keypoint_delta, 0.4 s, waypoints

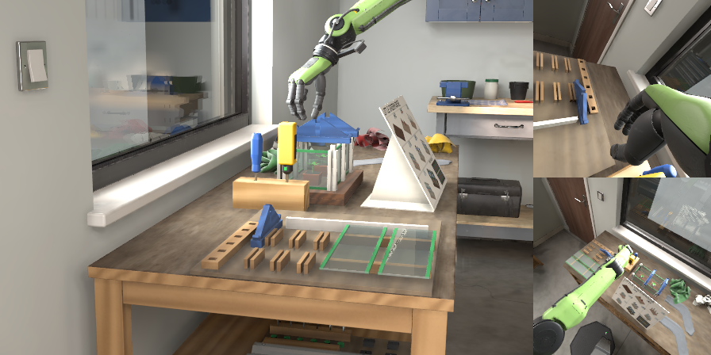R 101 190 1769, 0 100 0, -85 0 -53, 22, tips 15 29 124, 24 65 125, 7 65 125, -10 40 66. Base. Camera 451, 0 19 98, 100 0 0

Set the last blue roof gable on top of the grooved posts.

R501500502496499498504499503t500500500i500500500m500499500r500500500 B564503559
